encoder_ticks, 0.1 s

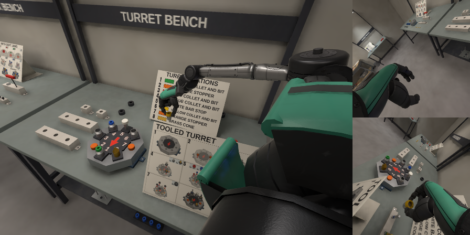R joints 113 90 -129 88 106 -40 -25, 450 -510 239, -1 0 -100, 97 26 -1, 10, tips 15 29 124, 15 63 125, 6 45 63, -10 43 56, -22 41 51. L joints 82 87 -64 109 82 -74 23, 455 406 448, -1 1 -100, -100 -1 1, 43, tips 15 -17 125, 24 -76 125, 6 -76 125, -10 -41 66, -22 -39 59. Torso joints 428. Base. Head -51 38. Camera 56 -68 680, 49 -61 -62, -78 -63 0
3331,3068,584,3053,3253,1595,1759,10,15,29,124,15,63,125,6,45,63,-10,43,56,-22,41,51,2985,3041,1325,3289,2976,1205,2308,43,15,-17,125,24,-76,125,6,-76,125,-10,-41,66,-22,-39,59,428,0,0,2048,1465,2481

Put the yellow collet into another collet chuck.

3240,2945,640,2984,3286,1640,1802,0,16,43,120,17,50,121,6,45,63,-10,43,56,-21,41,51,3010,3042,1301,3289,2978,1206,2308,43,15,-17,125,24,-76,125,6,-76,125,-10,-41,66,-21,-39,59,428,0,0,2048,1465,2481
